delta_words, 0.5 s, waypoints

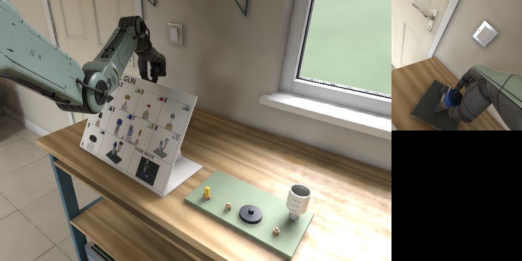R -168 386 1064, 0 100 1, 39 -1 92, 25, tips 15 25 148, 23 85 149, 8 54 83, -13 51 74. Camera 565, 1 49 87, 100 -2 0

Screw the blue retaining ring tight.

R up 1 open 7t495496500i505503500m500500500r500500500
